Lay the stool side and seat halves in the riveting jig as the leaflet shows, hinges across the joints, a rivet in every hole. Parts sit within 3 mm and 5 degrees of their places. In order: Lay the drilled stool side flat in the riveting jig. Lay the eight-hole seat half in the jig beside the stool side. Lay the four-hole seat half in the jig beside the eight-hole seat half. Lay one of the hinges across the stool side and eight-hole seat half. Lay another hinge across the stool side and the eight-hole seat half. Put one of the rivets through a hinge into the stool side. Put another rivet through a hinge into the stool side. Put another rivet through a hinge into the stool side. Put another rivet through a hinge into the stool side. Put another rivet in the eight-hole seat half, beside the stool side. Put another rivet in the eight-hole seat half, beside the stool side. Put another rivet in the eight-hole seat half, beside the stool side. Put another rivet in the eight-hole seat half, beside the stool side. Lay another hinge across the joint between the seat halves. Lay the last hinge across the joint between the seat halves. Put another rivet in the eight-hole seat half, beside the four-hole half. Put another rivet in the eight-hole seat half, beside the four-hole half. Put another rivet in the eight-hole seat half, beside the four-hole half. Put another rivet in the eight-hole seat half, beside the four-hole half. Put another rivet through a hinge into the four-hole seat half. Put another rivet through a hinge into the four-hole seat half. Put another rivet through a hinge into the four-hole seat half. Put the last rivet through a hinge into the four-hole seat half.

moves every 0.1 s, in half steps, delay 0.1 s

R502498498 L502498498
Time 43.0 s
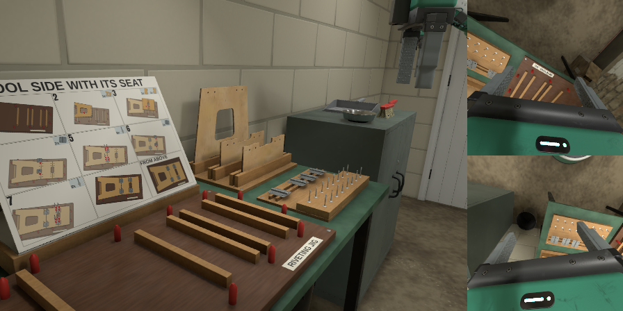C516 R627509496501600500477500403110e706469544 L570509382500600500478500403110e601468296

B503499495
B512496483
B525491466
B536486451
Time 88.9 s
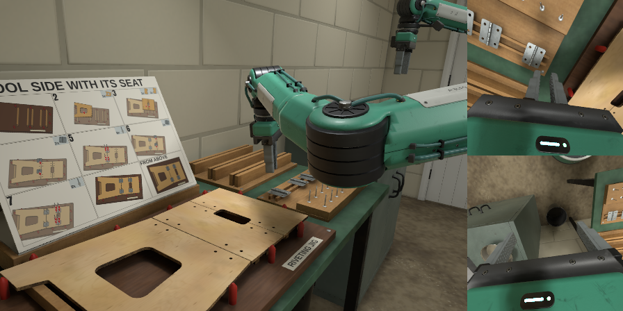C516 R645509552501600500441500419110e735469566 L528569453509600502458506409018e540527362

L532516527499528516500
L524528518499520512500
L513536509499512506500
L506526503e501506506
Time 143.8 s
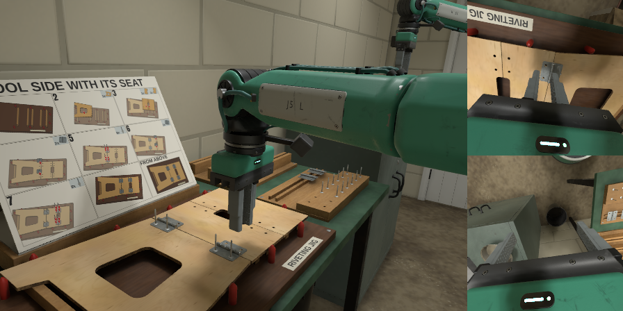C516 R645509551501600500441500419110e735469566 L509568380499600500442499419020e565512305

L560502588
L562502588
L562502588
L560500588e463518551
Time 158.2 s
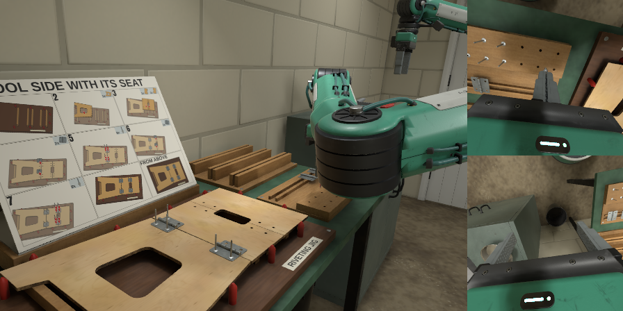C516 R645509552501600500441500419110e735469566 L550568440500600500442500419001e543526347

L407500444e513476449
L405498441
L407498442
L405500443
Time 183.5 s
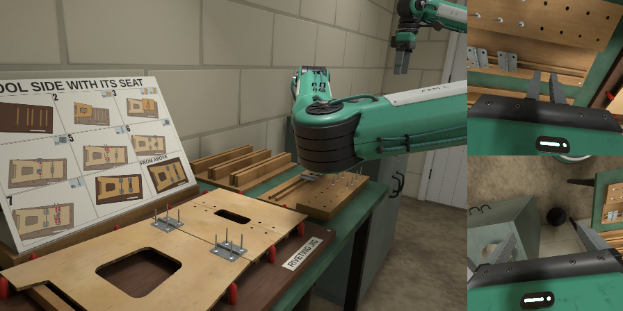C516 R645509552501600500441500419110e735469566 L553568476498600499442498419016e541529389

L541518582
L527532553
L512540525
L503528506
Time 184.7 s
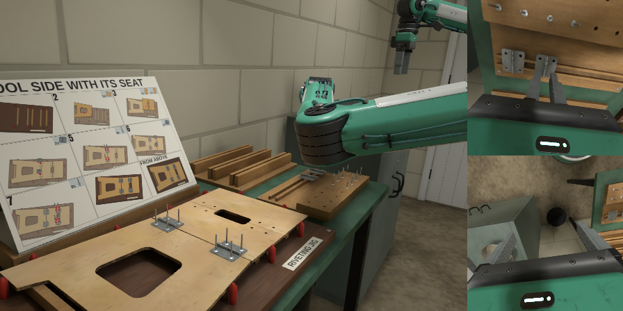C516 R645509552501600500441500419110e735469566 L560575491498600500442498419016e545533401

hold
L500518498500500498500
L498538498500500496500
L498542496500500496500
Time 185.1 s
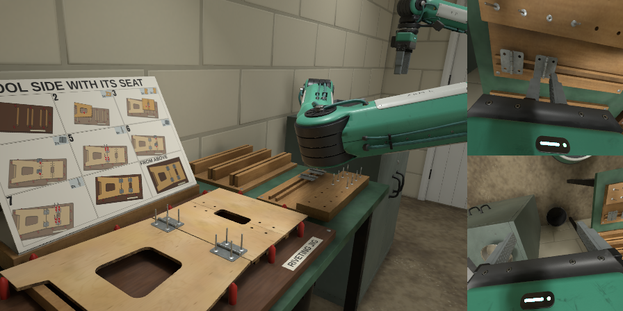C516 R645509552501600500441500419110e735469566 L560580492499600499442499419016e545535400

L500532498
L502524498
L502516498e502504500
Le500498500
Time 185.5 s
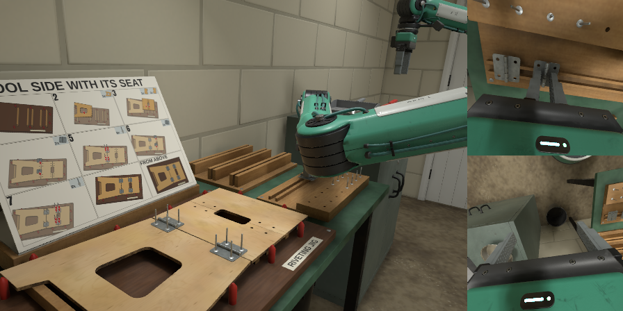C516 R645509552501600500441500419110e735469566 L560585492500600500442500419016e546538400

hold
L500498498
hold
L500498498500500500484
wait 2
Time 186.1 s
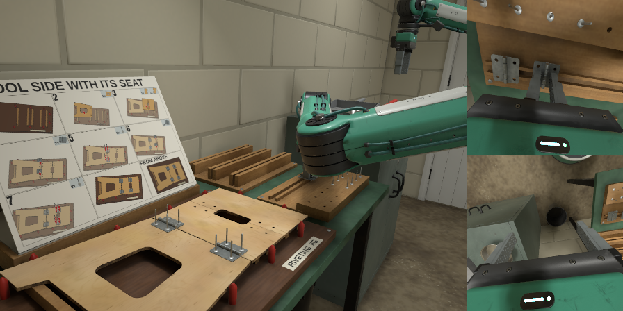C516 R645509552501600500441500419110e735469566 L559586491500600499442500419006e546537400

hold
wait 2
L498466496
L493434489
L473422469
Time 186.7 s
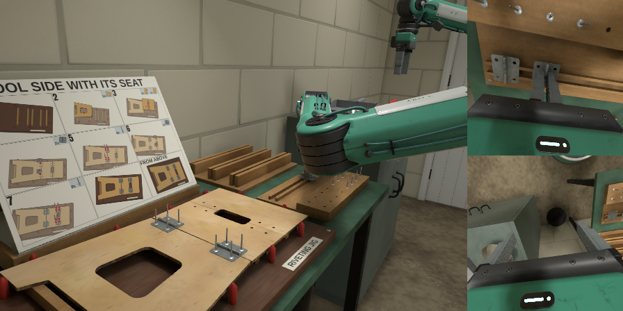C516 R645509552501600499441500419110e735469566 L559581491500600500442500419005e545535400

L454436448
L436456432
L430476424e482480426
L427486421e485480420
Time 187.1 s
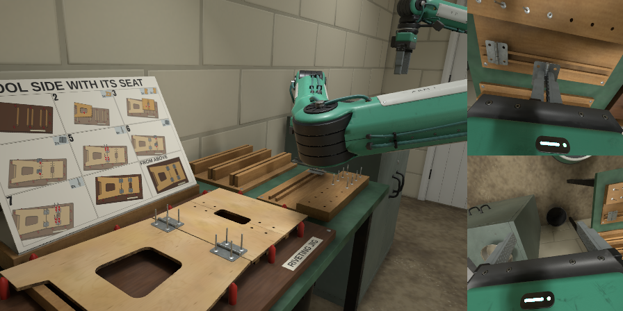C516 R645509552501600500442500419110e735469566 L549570480500600500442500419005e541529387

L427490421
L427494421500500500500
L427494421
L426494423
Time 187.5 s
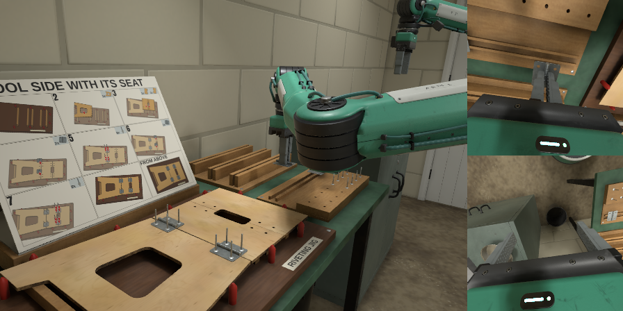C516 R645509552501600499441500419110e735469566 L533568464500600500442500419005e540527371

L426494423
L429494421
L427492421e505484442
L427492421e507484446
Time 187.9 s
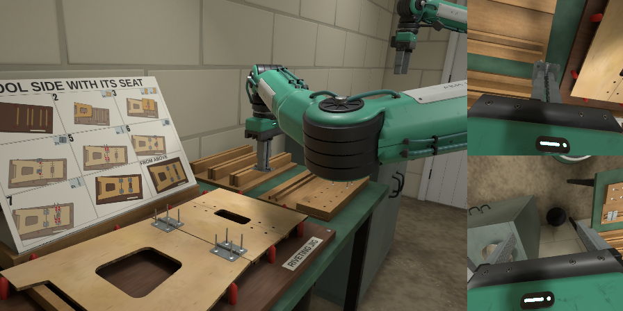C516 R645509552501600500441500419110e735469566 L517567448501600500442500419005e541525357

L428492423e506484456
L428494423
L428494423
L430494426
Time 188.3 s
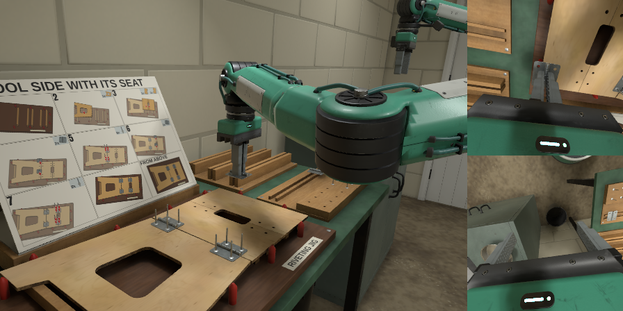C516 R645509552501600500441500419110e735469566 L502566432501600500442500419005e542522348

L436494430
L451494445
L463494461
L480496478500500502500
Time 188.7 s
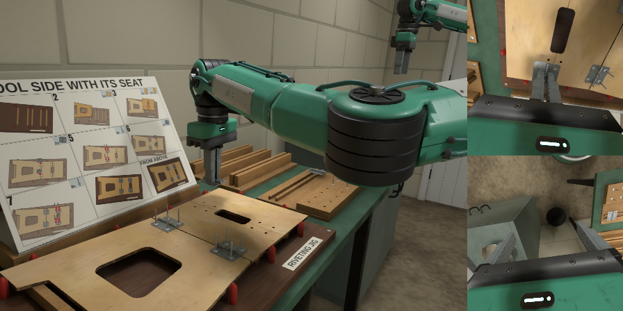C516 R645509551501600500441500419110e735469566 L489565419501600500442500419005e543521344

hold
hold
hold
hold
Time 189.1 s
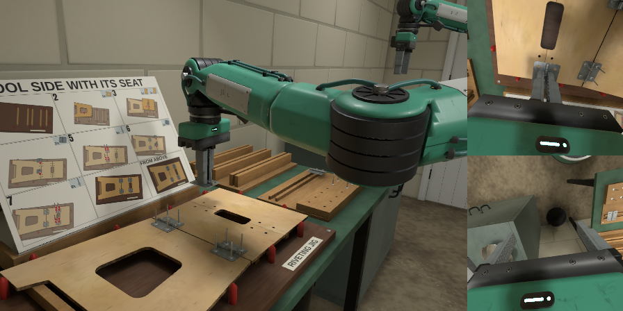C516 R645509552501600500441500419110e735469566 L488565418500600500442500419005e543520344

hold
L504498500
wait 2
L502498500
hold
L502502500
L500522500
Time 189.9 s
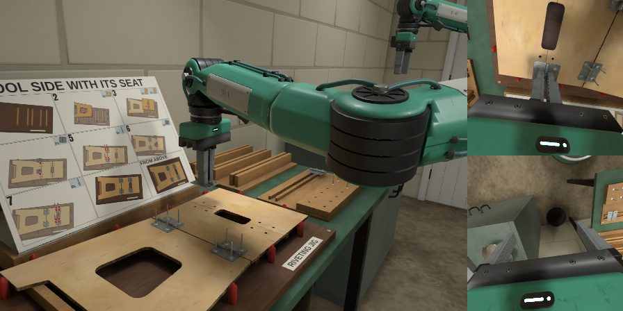C516 R645509552501600500441500419110e735469566 L488565418500600500442500419005e543521344

L500542500
L500552500e502514504
L500546500
L502532498
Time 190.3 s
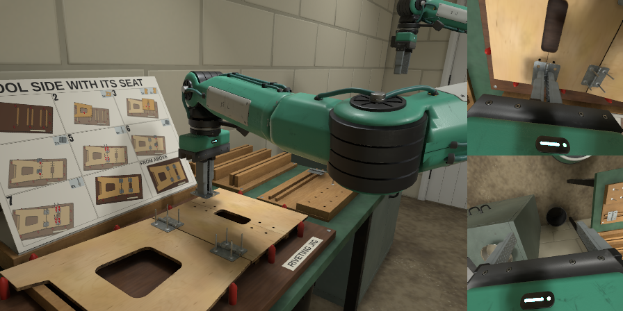C516 R645509552501600500441500419110e735469566 L487574418500600500442500419005e544523344

L502520498
L502510498
L502506500
hold
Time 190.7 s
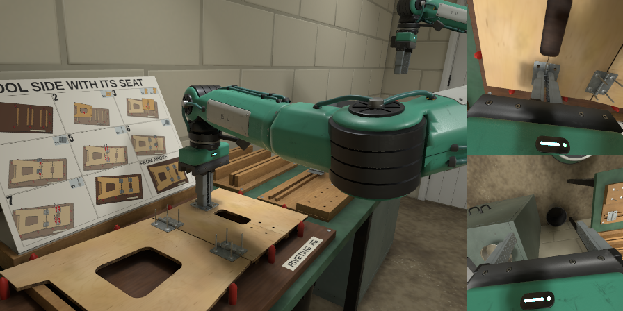C516 R645509551501600500441500419110e735469566 L488579418500600500442500419005e544525344

hold
hold
L502498500500500500511
hold
hold
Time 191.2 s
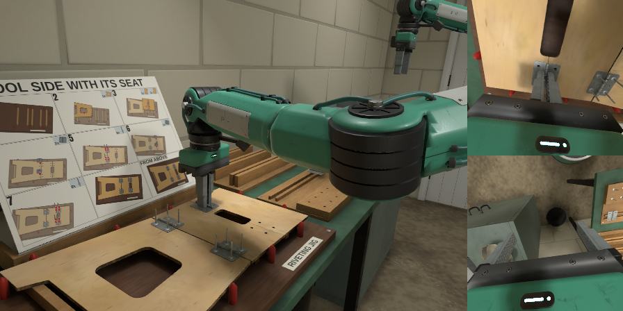C516 R645509552501600500441500419110e735469566 L488579418500600500442500419016e544525344

hold
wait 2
L502484498
L506470503
L526456524
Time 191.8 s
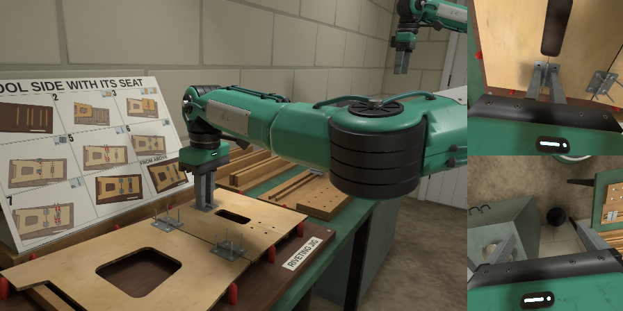C516 R645509552501600500441500419110e735469566 L488576418500600500442500419016e544524344

L550456549
L566468570
L575484579e488502541
L581496583e490508545
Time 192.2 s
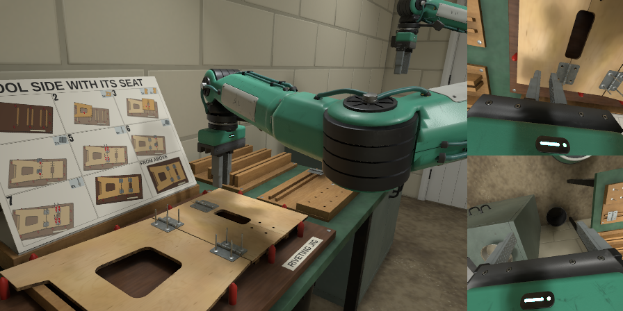C516 R645509552501600500441500419110e735469566 L500570432500600500442500419016e542524349

L581498583500500500500e489510553
L579498583e491512557
L581498583e493514562
L581498583500500500500e494514568
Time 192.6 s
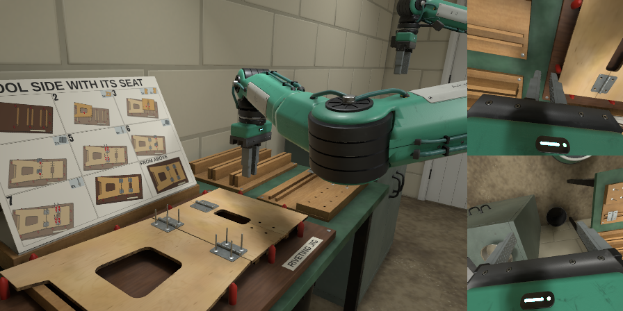C516 R645509552501600500442500419110e735469566 L517570449499600500442499419016e540526360

L579500581e496512572
L579498583e497510576
L579498583500500502500e501510580
L579498583e505512583
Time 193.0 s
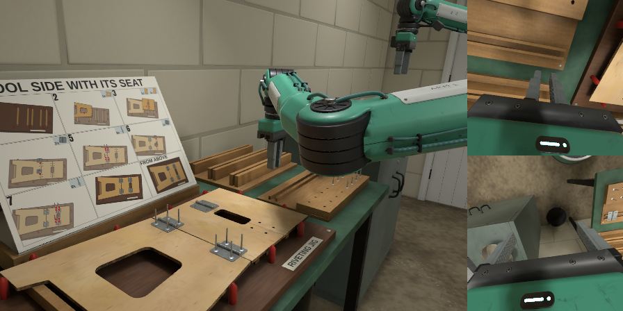C516 R645509552501600500441500419110e735469566 L533570467499600499442498419016e540528376

L581498583e508510587
L579498581e512508589
L579498581e516504590
L579498581
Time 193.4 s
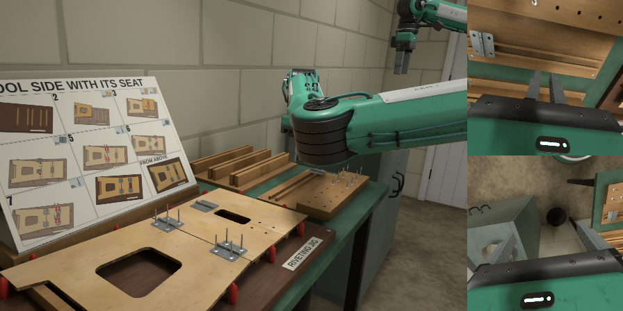C516 R645509552501600500441500419110e735469566 L550570485498600499442498419016e542529394

L579500581
L575504579
L568510570
L552522551502500502500
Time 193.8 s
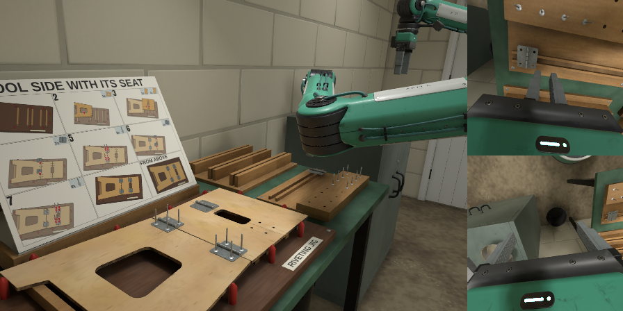C516 R645509552501600500441500419110e735469566 L566571502498600499442498419016e548531412

L532530529
L513522511
hold
hold
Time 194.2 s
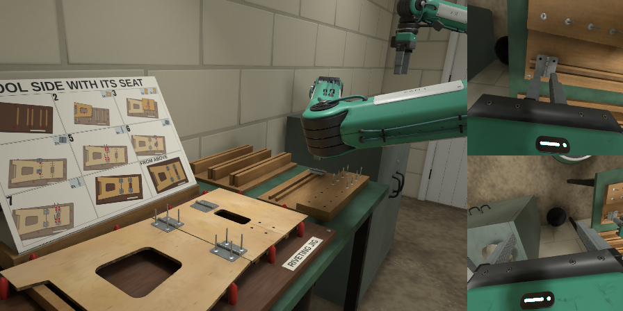C516 R645509552501600500442500419110e735469566 L570576506497600499442498419016e551533416

hold
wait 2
L500498496
L499498494
hold
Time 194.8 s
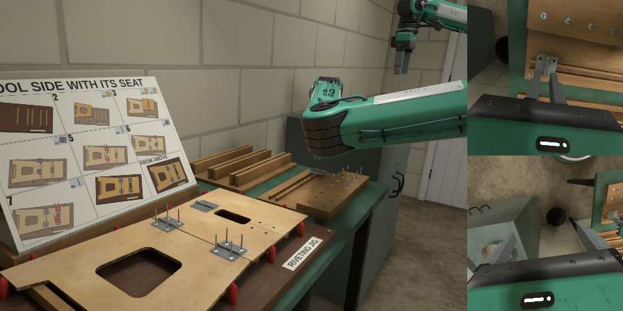C516 R645509552501600500441500419110e735469566 L570576506497600499442498419016e551533416

hold
hold
L500516498500500496500
L500536498e503514494
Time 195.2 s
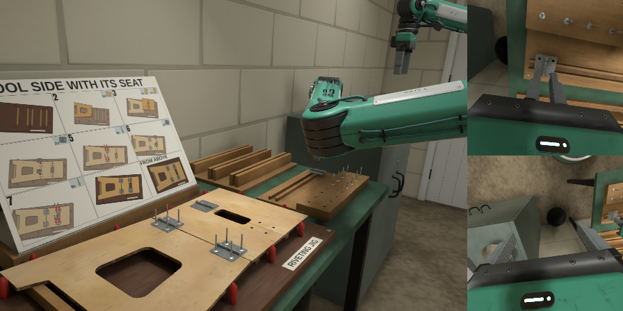C516 R645509552501600500441500419110e735469566 L569577506498600499442499419016e551534416

L498542496502500496500
L500532496
L500522498
L502514498
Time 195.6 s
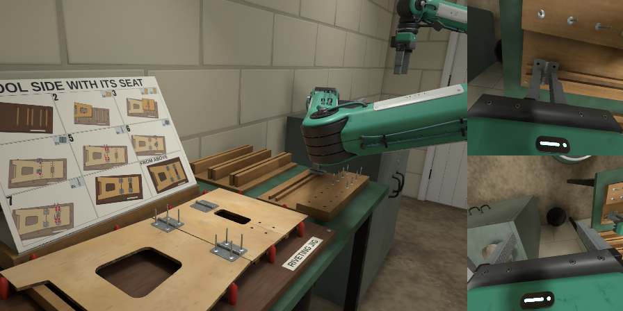C516 R645509552501600500441500419110e735469566 L569584505500600500442500419016e551537414

L502508498
hold
hold
hold
L500498498500500500484
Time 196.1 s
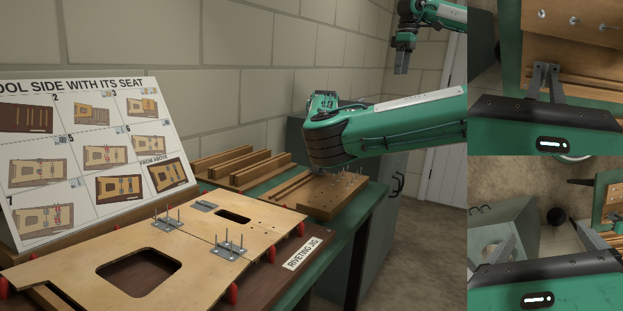C516 R645509552501600500441500419110e735469566 L569586506500600500442500419016e552538414

hold
hold
hold
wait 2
L499464494
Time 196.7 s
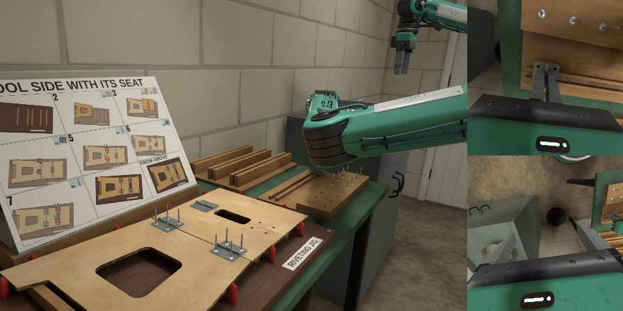C516 R645509552501600500441500419110e735469566 L569586506500600500442500419005e552538414

L495430486
L482420458
L468436427
L458458406e465484417
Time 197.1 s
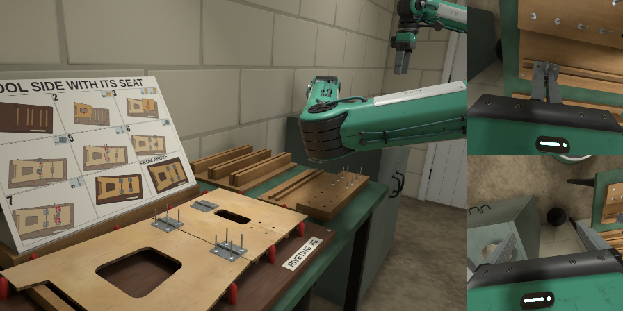C516 R645510552501600499442500419110e735469566 L566572498500600501442500419005e547532407

L455478400e468488407
L451488397
L453492397
L453496395
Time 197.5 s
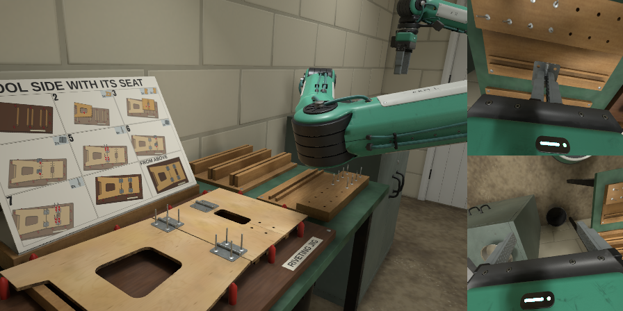C516 R645509552501600499441500419110e735469566 L556569477500600501442501419005e541531387

L453496395
L453496395
L453494395e503484398
L453494397e507480398
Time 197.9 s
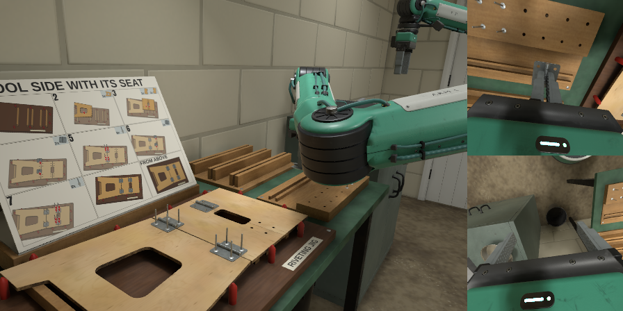C516 R645509552501600499441500419110e735469566 L546568456500600500442500419005e541529364

L453494397
L453496395
L453494397
L453494397
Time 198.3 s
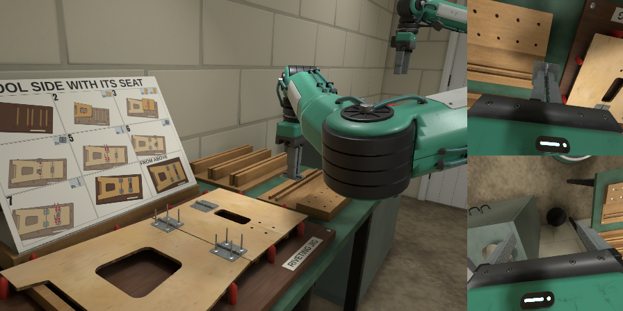C516 R645509552501600500441500419110e735469566 L535567434500600500442500419005e544525342

L455496400
L455496400
L453494399
L457494402
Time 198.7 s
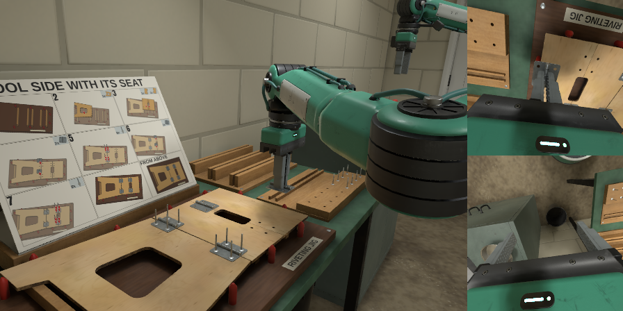C516 R645509552501600500441500419110e735469566 L525566413500600500442501419005e552521324

L460494408
L467494425e528474454
L475496444
L489496471
